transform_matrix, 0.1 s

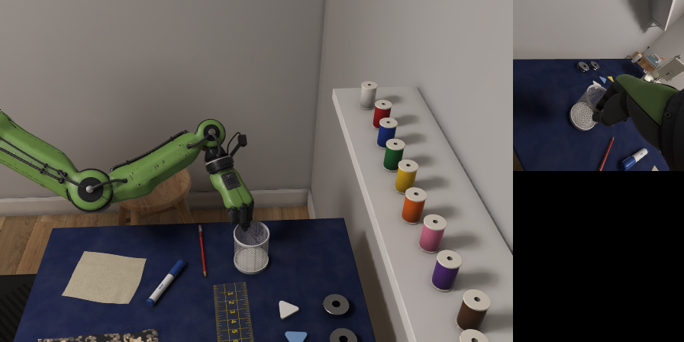R 432 -662 93, -4 -11 -99, -32 -94 12, 0, tips 15 41 124, 17 53 126, 6 45 63, -10 42 56. Camera -244 -1318 980, 59 53 -61, 67 -74 0
matrix: 0.947 -0.320 -0.044 0.432 -0.322 -0.940 -0.113 -0.662 -0.005 0.121 -0.993 0.093; gripper: 0.000; thumb: 0.015 0.041 0.124; index: 0.017 0.053 0.126; middle: 0.006 0.045 0.063; ring: -0.010 0.042 0.056

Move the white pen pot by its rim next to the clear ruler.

matrix: 0.947 -0.318 -0.045 0.433 -0.322 -0.940 -0.113 -0.662 -0.006 0.122 -0.993 0.090; thumb: 0.018 0.052 0.120; index: 0.019 0.042 0.121; ring: -0.010 0.043 0.056
